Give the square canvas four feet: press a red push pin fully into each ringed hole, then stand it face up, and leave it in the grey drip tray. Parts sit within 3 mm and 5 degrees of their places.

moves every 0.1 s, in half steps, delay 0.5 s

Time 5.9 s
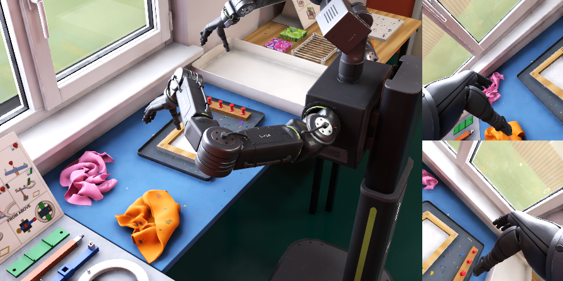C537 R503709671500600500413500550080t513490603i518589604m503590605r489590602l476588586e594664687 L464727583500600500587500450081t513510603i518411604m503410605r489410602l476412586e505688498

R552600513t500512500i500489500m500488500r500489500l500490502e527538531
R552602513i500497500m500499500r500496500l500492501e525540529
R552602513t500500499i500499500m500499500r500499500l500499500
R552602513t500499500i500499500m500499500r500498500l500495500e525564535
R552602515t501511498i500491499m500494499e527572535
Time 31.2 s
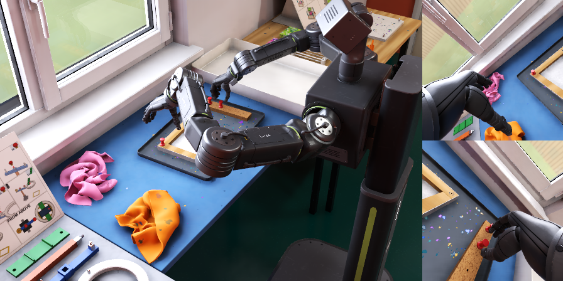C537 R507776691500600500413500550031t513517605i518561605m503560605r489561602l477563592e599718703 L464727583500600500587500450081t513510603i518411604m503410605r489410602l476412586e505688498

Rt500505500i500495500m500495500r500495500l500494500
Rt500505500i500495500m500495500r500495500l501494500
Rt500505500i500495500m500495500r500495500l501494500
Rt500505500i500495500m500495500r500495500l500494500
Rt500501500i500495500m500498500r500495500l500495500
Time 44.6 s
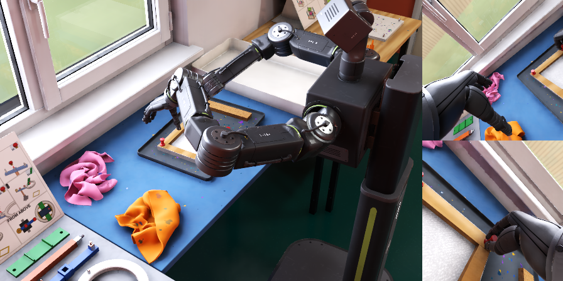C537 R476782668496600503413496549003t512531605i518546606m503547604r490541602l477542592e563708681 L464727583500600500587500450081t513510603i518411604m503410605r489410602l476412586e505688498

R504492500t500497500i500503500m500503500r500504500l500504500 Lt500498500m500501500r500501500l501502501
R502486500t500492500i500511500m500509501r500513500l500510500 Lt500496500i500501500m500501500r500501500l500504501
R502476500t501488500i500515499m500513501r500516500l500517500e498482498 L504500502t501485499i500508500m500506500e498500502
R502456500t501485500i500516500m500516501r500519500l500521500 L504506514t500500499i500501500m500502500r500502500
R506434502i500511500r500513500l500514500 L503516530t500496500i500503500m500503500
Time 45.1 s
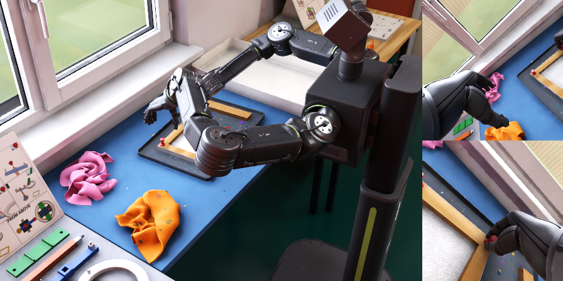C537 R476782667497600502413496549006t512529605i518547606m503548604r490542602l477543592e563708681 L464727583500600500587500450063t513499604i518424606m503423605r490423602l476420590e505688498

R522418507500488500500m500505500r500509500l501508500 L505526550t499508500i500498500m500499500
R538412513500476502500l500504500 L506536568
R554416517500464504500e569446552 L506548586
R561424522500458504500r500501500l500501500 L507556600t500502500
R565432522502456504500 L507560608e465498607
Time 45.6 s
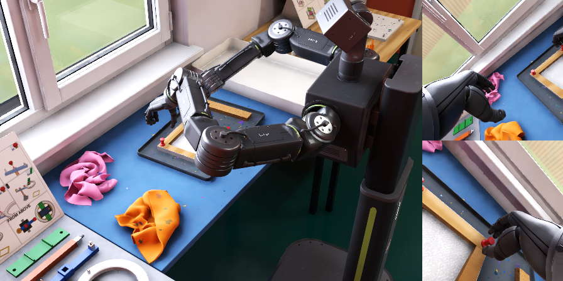C537 R476779667497600502413496549026t512520605i518559605m503559605r490556602l477557592e563705681 L464727583500600500587500450047t513488605i518429606m503427605r490426602l477425591e505688499

R567434522502454504500 L507562610
R567434522500454504500 L507562610
R567434522500454504500 L507562610
R565432522500454504500 L507562610
R565432522502454504500 L507562610e495532620
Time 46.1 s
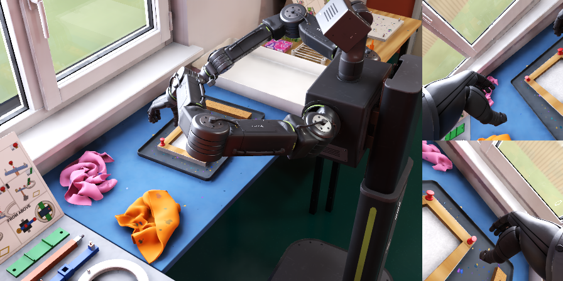C537 R484760670494600502406494533043t512511605i518567606m503567605r490567602l477569592e575694690 L464736599500600500587499450054t512494605i518428606m503427605r490427602l476426591e498687512

R565434522500454504500 L505564610e503536620
R568434520500454504500 L505564608502498502500
R566434520500454504500 L506570596
R566434520502454502500 L506574580
R564436520502456502500 L503574554
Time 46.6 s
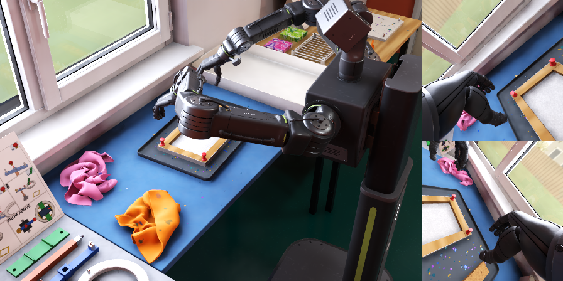C537 R498746675490600501400490499043t513511605i518567606m503567605r490567602l477569592e594688700 L465750623501600499587499450054t512494605i518428606m503427605r490427602l476426591e493690537

R558440517500458502500 L501568530
R550450513500464502500 L500554510
R538460509500472502500 L500536500e504522512
R524476505 L500520498e502510508
R510488500500492500500 Le502504504
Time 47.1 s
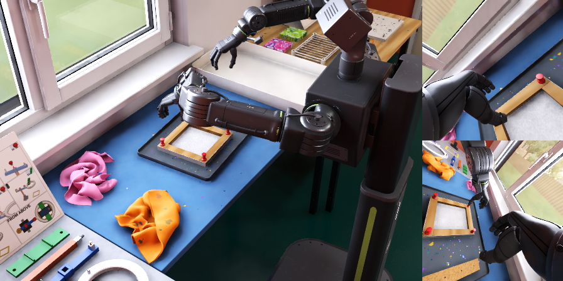C537 R512732680487599498407488466043t513511605i518567606m503567605r490567602l477569592e611690704 L466765645501600499587499451054t512494605i518428606m503427605r490427602l476426591e494699561

hold
R500498498
hold
hold
hold
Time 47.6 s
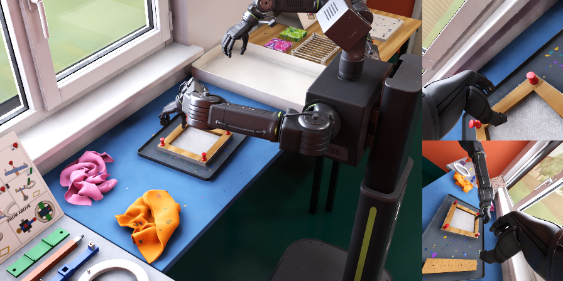C537 R521722683486599496418486445043t513511605i518567606m503567605r490567602l477569592e619692705 L466776650500600500587500451054t512494605i518428606m503427605r490427602l476426591e496706567

R500500496 L500498496
R500500494 L500498494
hold
R500498494
hold
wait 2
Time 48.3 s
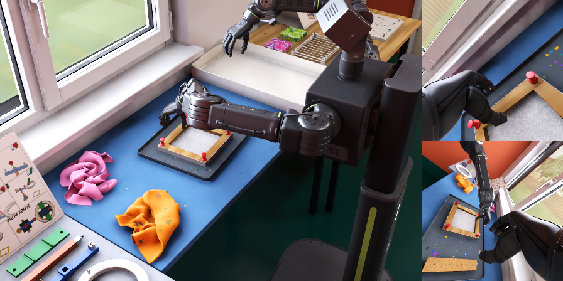C537 R522722684486599496419486443043t513511605i518567606m503567605r490567602l477569592e618692705 L466776650500600500587500451054t512494605i518428606m503427605r490427602l476426591e496706567

Ri500501500m501501500
Rt500495501i500506501m501504501r500495499l500499500
Rt500487500i501513500m501511501r500481490l502486498
Rt500482499i502519499m501518501r502467470l505468486
Rt500483498i502514499m502518500r502473462l505465467
Ri501509498m501513499r502486465l504478464
Rl501494473
Rl500500490
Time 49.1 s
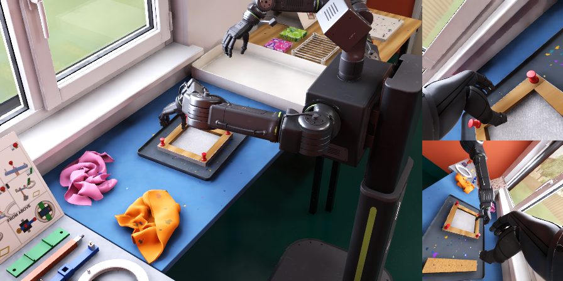C537 R521722683486599496419486443045t513510605i518569606m504568605r490567602l477569592e618692705 L466776649500600500587500451054t512494605i518428606m503427605r490427602l476426591e496706566

hold
Rt500505501i500492501m500494500r500500498l500500497 L500508498t500495500i500504500m500505500r500505500l500506500
Rt500511501i500486501m500489500 L500522498
Rt500515501i500486501m500488500r500500499 L500536498i500504500m500505500r500505500l500505500
Rt500513500i500489500m500488500 L500542498t500496500i500504500m500505500r500505500l500505500
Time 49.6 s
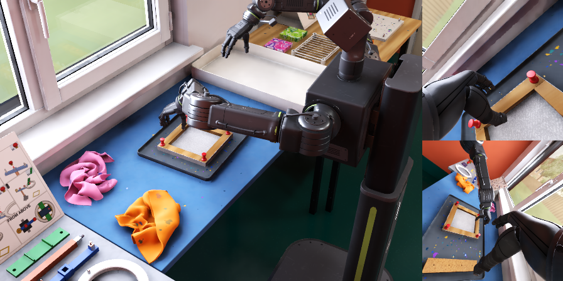C537 R521722683486599496419486443080t512490603i520588605m505589606r492534559l482532555e618692705 L466776649500600500587500451054t512494605i518428606m503427605r490427602l476426591e496706566

Rt500511500i500495500m500488500 L500536498t500496500i500505500m500505500r500505500l500506500
Rt500506500i500496500m500490500 L502526496t500496500i500505500m500505500r500505500
Rt500505500i500496500m500495500 L500514496t500496500i500506500m500505500r500505500l500506500
Rt500504500i500498500m500499500 Lt500496500i500506500m500505500r500505500l500506500
Rt501512499i500495500m500496499r500500498l500501499 L500502498t500496500i500506500m500505500r500505500
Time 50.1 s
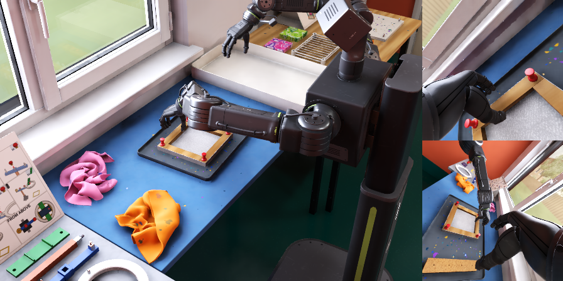C537 R521722683486599496419486443066t513499605i520576605m505580605r492534555l482532550e618692705 L466780649500600500587500451046t512490605i518431606m503431605r490431602l477431592e496708567

Rt500501500i500499500m500498500r500501500l501500500 Lt500495500i500506500m500505500r500505500l500505500
Ri500499500m500499500r500500501 Lt500495500i500506500m500505500r500505500l501505500
Rr500500501l500500501 L502498498t500495500i500506500m500505500r500505500l501505500
Lt500499500i500501500m500505500r500505500l500505500
Lt501488497i500507498m500502499r500502499l500503500
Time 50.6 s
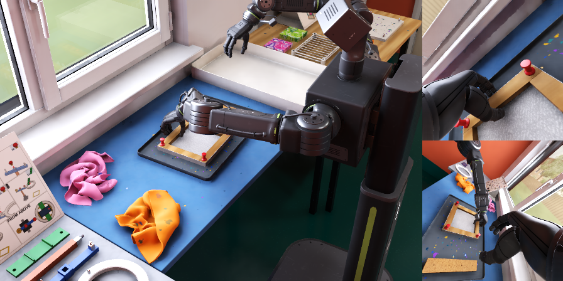C537 R521722683486599496419486443045t513511604i520569606m505568605r492534555l482532550e618692705 L465785649500600500587500451033t513485605i518439606m504439605r490439602l476440592e497712568

Lt502476493i500512496m500504498r500503499
Lt503467488i499516494m500506497r500504499
L500492496t503469488m500507497r500504499
L500480496t503469488i499518494m500509497l500502500
L502466496504500498500r501505498e496476494
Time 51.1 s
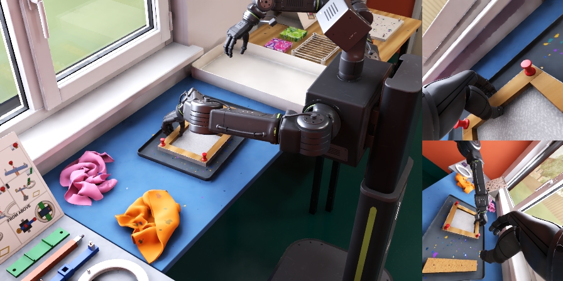C537 R521722683486599496419486443042t513512604i520567606m505567605r492534556l482533550e618692705 L465785649500600500587500451024t513482605i518445606m504445606r490445603l477447592e497712568

L502452496510502492500i500519493
L502446494520502487500
L504444492529502481500t502468487i499518493r500502499
L504446492535502477500
L504444492537502475500
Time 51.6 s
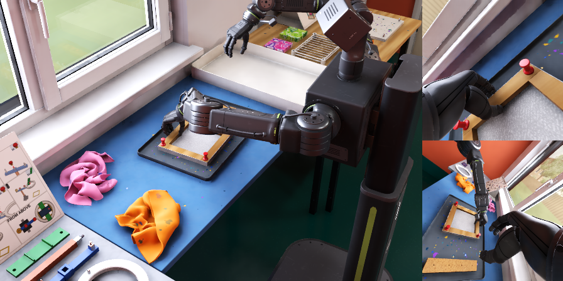C537 R521722683486599496419486443042t513512604i520567606m505567605r492534555l482533550e618692705 L465784649500600500587500451021t513479605i517445606m503445605r489445602l477449592e496712567

L504444492539502473500
L504444492539502473500
L504446490541502473500
L504448490541502473500e493506448
R496498492500498500500 L504454490541502473500
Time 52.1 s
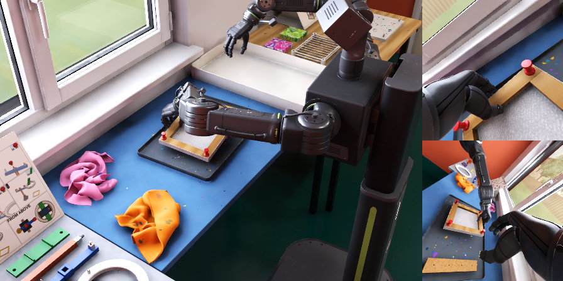C537 R521722683486599496419486443042t513512604i520567606m505567605r492534555l482533550e618691705 L466774649509598515586500450021t513480605i518446606m503446605r490446602l477451592e493707559

R489498480500496500500 L504464494541502473500
R477498463500492500500e466488495 L504476494541504473500
R467500445500486500500e452484493 L504484494541504473500
R456498429500482500500 L504488492541502473500
R446498415500478500500 L506488492539502473500
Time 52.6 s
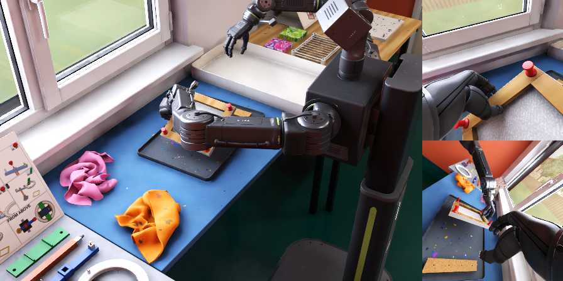C537 R521722683486599495419486443042t513512604i520567606m505567605r492534555l482533550e618691705 L467763649526588540586499448021t512480605i518447606m503446605r489445602l477451592e491708545

R438498406500476502500 L506490494539502473500
R437498400500476502500e405490474 L506490496539502473500t507468487i498516494
R437498400500476502500e405490468 L506492496541502473500
R438498402500476500500e403492461 L506492496541502475500
R444500411500476500500e411498460 L506492494537500477500
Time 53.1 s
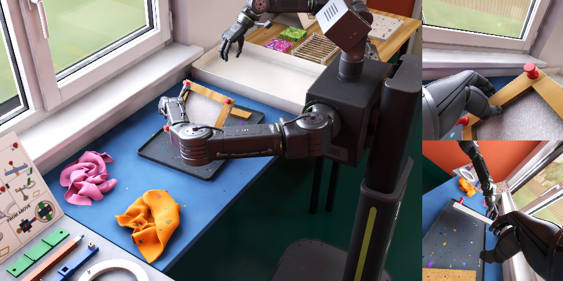C537 R516722675487599494423486438042t513512604i520567606m505567605r492534555l482533550e611690704 L469756649543563565584499445021t510480605i518447605m503445605r489444602l477451592e491715537

R452498421500480502500e421500460 L506492496533500479500
R462500437500484502500 L506494498526500483500
R473498453500488502500 L506494498520502487500
R483498470 L504496498512500490500t508468487r501504499
R492498484 L502498500506500494500
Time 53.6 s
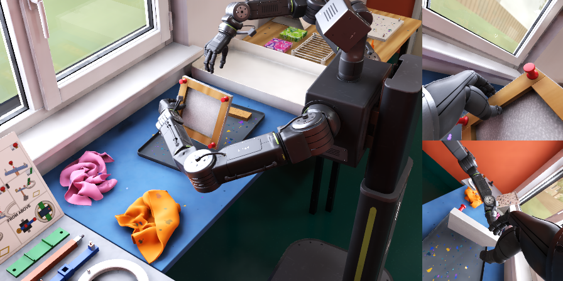C537 R503722656488599492434486426042t513512604i520567606m505567605r492534555l482533550e591687698 L470753649553535577583499444021t510480605i517447605m503445606r489444602l477451592e496735533

L504498500
hold
hold
hold
Lt509468487m501509496r500504499
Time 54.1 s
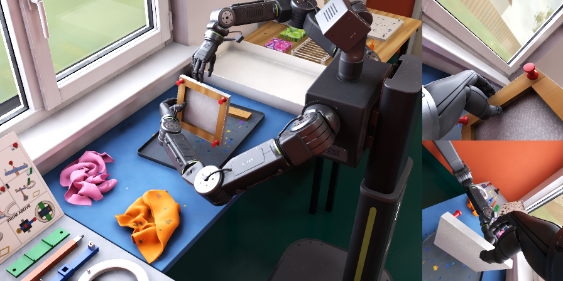C537 R494722641489599491445487418042t513512604i520567606m505567605r492534555l482533550e578687691 L471752648557511582582500443021t510480605i516447605m503445606r489444602l477451592e503748535

hold
R504498502 L502498500
L504498502
hold
hold
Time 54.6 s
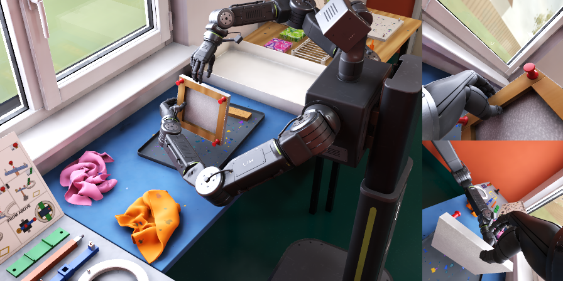C537 R493722640489599491445486417042t513512604i520567606m505567605r492534555l482533550e578687691 L471752648557509582582500443021t511480605i516447605m503445606r490444602l477451592e503749535

hold
hold
R504520498498498502500t500506500i500494500m500494500
R506538498498498504500t500512500i500489500m500489500
R504548498498498504500t500512500i500488500m500488500
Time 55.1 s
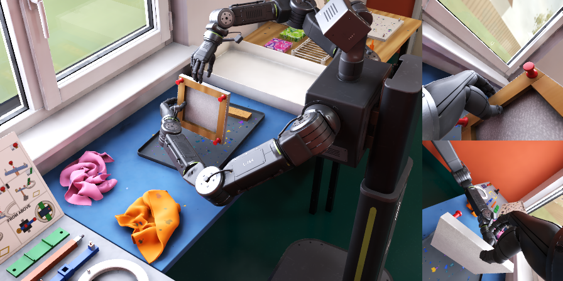C537 R493722640489599491445486417042t513512604i520567606m505567605r492534555l482533550e578687691 L471752649557509582582500443021t512480605i516446606m504445605r490444602l477451592e503749535

R502544496t500511500i500487500m500488500
R500534496t500510500i500494500m500495500e494514500
R500522496t500503500i500493500m500495500
Rt500505498i500495498m500496498 L502496498
Rt501517493i498489496m500490495r500500498l501500498
Rt503529487i497485494m499487493
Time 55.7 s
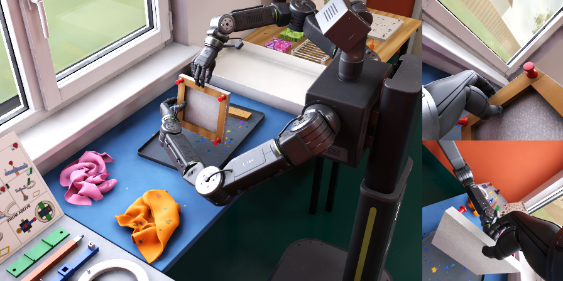C537 R493728640487599490446484417021t513522605i520556606m505556605r492534555l482533550e578691692 L471752649557509582582500443021t512480605i516446606m504445605r490444602l477451592e503749535

Rt503531485i497485494m499487493r500500497 Lt510468486r500504499
Rt504531485i498484493m499486493l501500498
Rt504531485i498483493m500485493r500500498
Rr500500498l500500498
Rr500500498l500500498
Rt503530486m501486493r500500498l500500498
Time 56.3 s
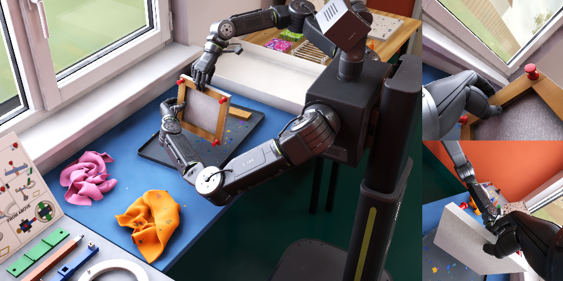C537 R493732640487599490447484417013t513525604i520551605m505551605r492534555l482533550e578692692 L471752649557509582582500443021t511480605i516446606m504445605r490443602l477451592e504749535

Rt503528487i495485494m501487494r500500498l500500498
Rt502527488r500500498
Rt502526489i496486495m499488495r500501498l500501498 Lt508475492i500512496m500507498r500503499
R502498498t502525489 L502496498t503491498i500504499m500503499r500501500
R502496500 L502494498t500501500i500499500m500499500r500499500
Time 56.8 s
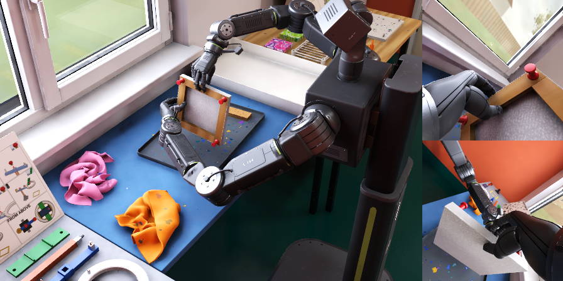C537 R493732640487599490447484417012t513526604i522550605m504551605r492534551l482533546e578692692 L471752649557509582582500443021t511479604i516446606m504445605r489443602l477451592e504749535

Rr499501499l500501499 Lt500501500i500499500m500499500r500499500l500498500
Rt502524490 Lt501502500i500498500m500498500r500498500l500497500
Lt501502500i500498500m500498500r500498500l500496500
R502498498 L502498498t501505500i500494500m500495500r500495500l500493500
Rt502523491i498487495m499489495r500501499 L496496490t501508500i500490500m500490500r500490500l500487501
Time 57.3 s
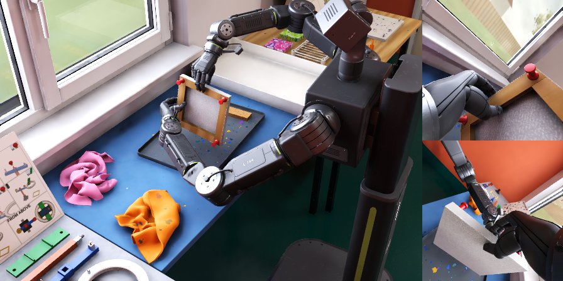C537 R493732640487599490447484417012t513526604i519551606m506551605r492534548l482534544e578692692 L471751649557509582582500443023t510480605i517446606m504444606r489443602l477451592e504749535

L489496478t501506500m500492500r500492500l499488501
R502498498502496500500t502522491 L477494461t501503500i501495500r500496500l500489500
R502498498506492498500 L469492447t501500500
R500498496510486496500 L466486425l501496499
R500498496514480494500 L470480407
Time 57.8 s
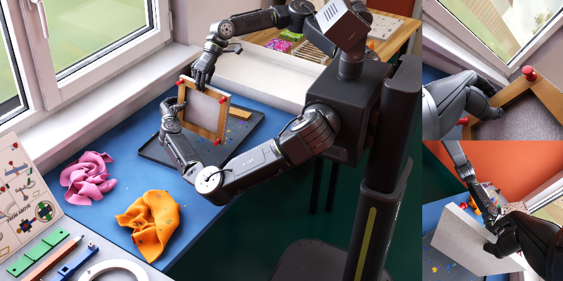C537 R493732640487599490447484417012t513526604i519551606m506551605r491535547l482535543e578692692 L471751648557509582582500443032t511485605i517441606m503440606r489438602l477445592e503749535

R500500494518472492500t502523491 L477476391e506484422
R498500492522468491500 L485472386e510480414
R498502492524466489500 L491470384e514476414
R498502494526466489500 L491470386e520478418
R500502494526464491500 L493472396e520478430
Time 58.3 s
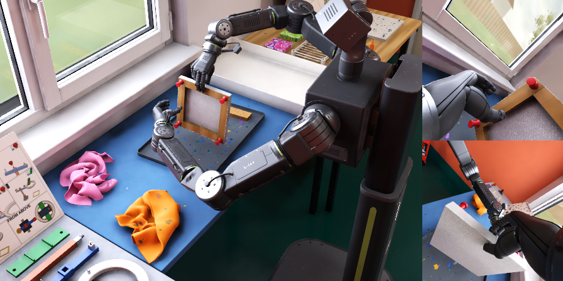C537 R493732640489599492450487414012t513526604i519551606m506551605r491536547l482535543e577692691 L466750640557509582582500443043t512489605i518434606m503433606r489432602l477432592e503748530

R500502494526464493500e459478449 L494476410e517480442
R500502494526464495500i499487495m498488494 L498480428
R500500494528466497500e469470451 L499484446
R500500494528464499500e475468453 L501488468e506500488
R502500494528464501500t502524490e479464453
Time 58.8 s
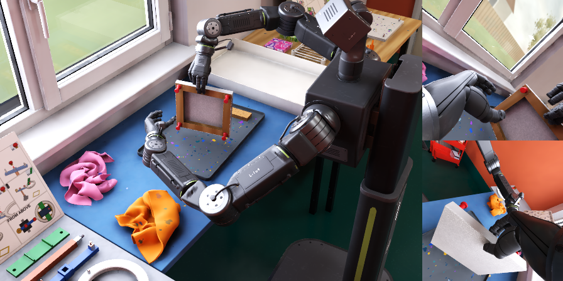C537 R492733639497600508473507404012t513526604i519551606m506551605r491536547l482535543e568690684 L461744613556509582583500444042t512488605i518434606m503433606r489432602l477431592e506744511

R502502496528464503500e481466454
R502502494528466503500e485464454
R504502494528466503500t503525490
R504504494528464503500e489470458
R504510496528464505500
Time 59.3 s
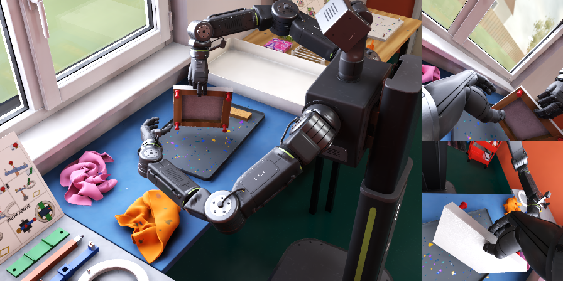C537 R492733638496597525498525403012t513525604i521550606m504551605r491536547l482535543e561685674 L460740600557509582582500443042t512488605i518434606m503433606r489432602l477431592e510740500

R504516496528464509500
R504522496526464511500
R504524496526464513500e498488486
R504526496524466513500e498488486
R504526496524464513500
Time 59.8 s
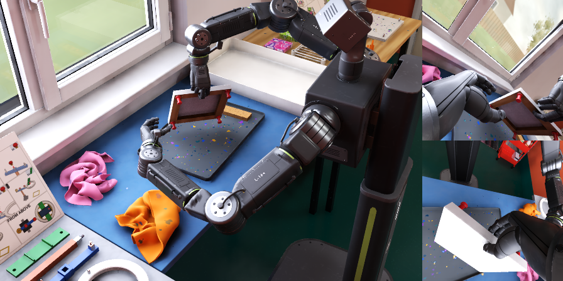C537 R491735637484589543525546415012t513526604i521550606m504551605r491536547l482535543e559678665 L460740600557509582582500443042t512488605i518434606m503433606r489432602l477431592e510741500

R504526496524464515500
R504526496524464517500
R504526496522464519500e502500504
R506528498520464519500e502508514
R506528498517466520500t503526489i497487495e501516520
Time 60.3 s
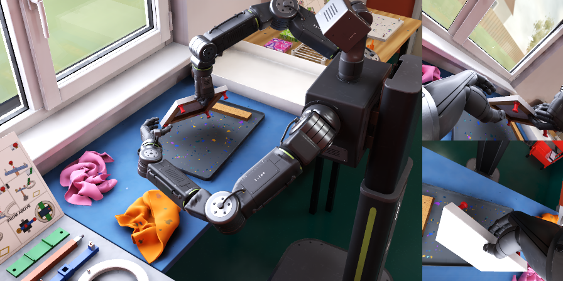C537 R490740637464577552540564434012t513525604i521550606m504550605r491536547l482535543e558674661 L460740600557509582582500443042t512488605i518434606m503433606r489432602l477431592e510741500

R504532498517466520500e501524524
R504544498516470518500e495542528
R504560498514474514500e489560528
R504564498t503527488i498486494e485560520
R506562498504492504500e486558514
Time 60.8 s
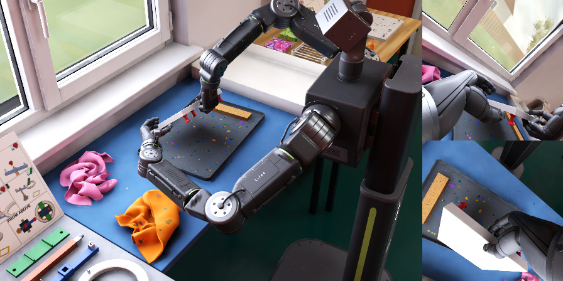C537 R490745636443564551546577456012t513525604i521550605m504550605r491536547l482535543e559673662 L460740600557509582582500443042t512488605i518434606m503433606r489432602l477431592e510741501

R514558492m501490496e488548508
R526556487e492552512
R532558483e492554510
R534560483t502525489m499488494
R530562485
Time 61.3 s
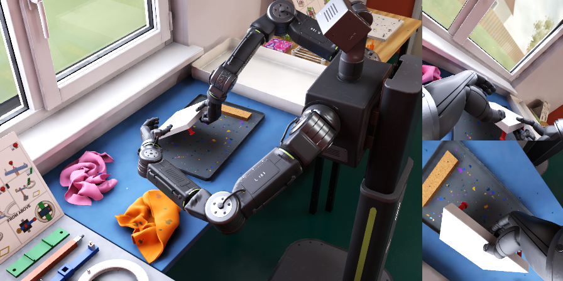C537 R489757636426551543544586475012t513525604i520550605m504550604r491536547l482535543e558682667 L460740600557509582582500443042t512488605i518434606m503433606r489432602l477431592e510741501

R526560487500500500500t501522491i496483493m498486493
R522550491
R518542492t502523490i495480491m499483491e498538504
R514532494t502524490i494479491m500481490e500538506
R510522496t503525489i494478490e502538508
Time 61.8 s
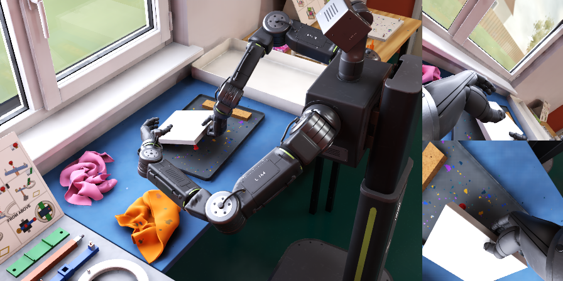C537 R494770633425550543543587475012t513528603i522552606m506553606r491536547l482535543e556693669 L461740600557509582582500443042t512488605i518434606m503433606r489432602l477431592e510741501

R506512498t503526488m497481489
Rt504527488
hold
hold
R504498502t502514495i499489496m497490495
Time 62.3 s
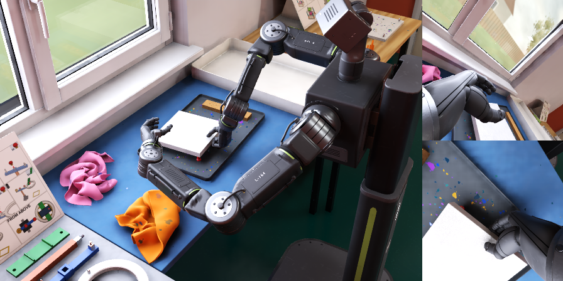C537 R498780631424549543542587476013t513528603i518554606m509553607r491536547l482535543e554701669 L461740600557509582582500443042t512488605i518434606m503433606r489432602l477431592e510741501

R504496502t499500500i500499500m501500500
Rt500499500i500501500m501501500
R502496500t500498500i499501500m501501500
Rt500498500i499501499m500501499
Rt500498500i499502499m500502499
Rt500491501i500507499m500508499r500499503l500500502
R504498500t500490501i500506499m499506499l500499503
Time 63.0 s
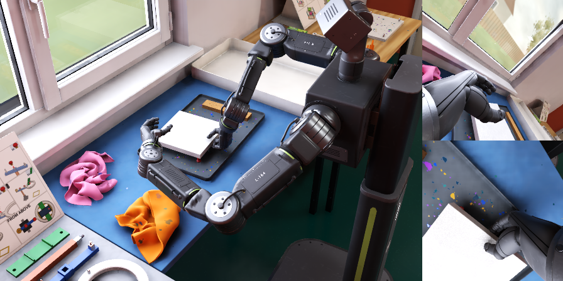C537 R498781631424549543542587476014t513527603i519554606m508554607r491536547l482535543e555703670 L460740600557509582582500443042t512488605i518434606m503433606r489432602l477431592e510741501

R510498496t500494501i500504500m497504499r500498506l500498505
R516498494t500499501m497500500r500500504
R524494489i500499500r500500502l500500503
R530486485m499499500r500500502l501500501
R530468483l501500501
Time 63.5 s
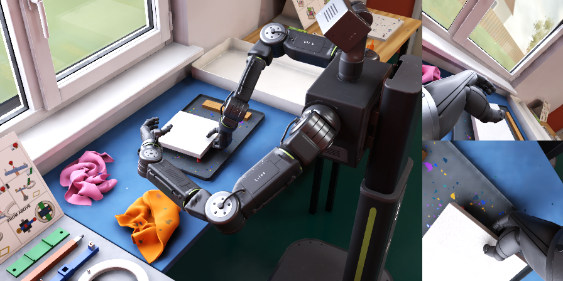C537 R498780631425550543543587475023t513523603i519558606m509558606r491536547l482535543e555703670 L460740600557509582582500443042t512488605i518434606m503433606r489432602l477431592e510741501

R526448487l501500501
R522428489r500500502l500500501
R520418491l500500501e510434498
R518420490e510422490
R516428492e512430492
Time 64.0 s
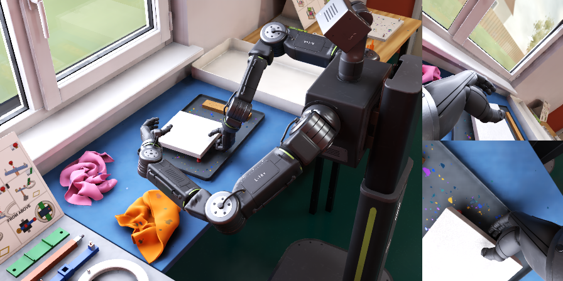C537 R502779629425550543543587475032t513517605i519561605m506562606r492534553l482533548e555702670 L460740600557509582582500443042t512488605i518434606m503433606r489432602l477431592e510741501

R514440492
R510452496
R506470498
R504484500
hold
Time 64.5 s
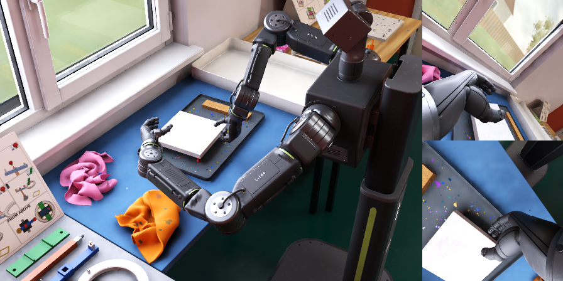C537 R506765626425550543543587475031t513517605i519561605m506561606r492534555l482533550e557691670 L460740600557509582582500443042t512488605i518434606m503433606r489432602l477431592e510741501

hold
hold
hold
hold
hold
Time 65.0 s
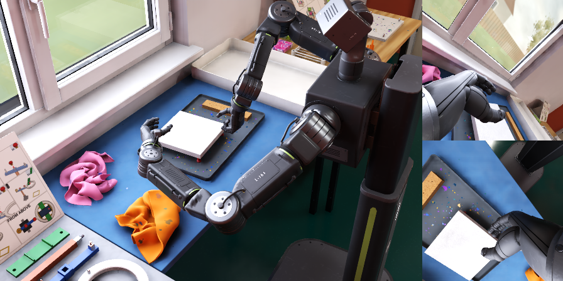C537 R508756625425550543544587475031t513517605i519561605m506561606r492534555l482533550e559684670 L461740600557509582582500443042t512488605i518434606m503433606r489432602l477431592e510741501

hold
hold
hold
hold
hold
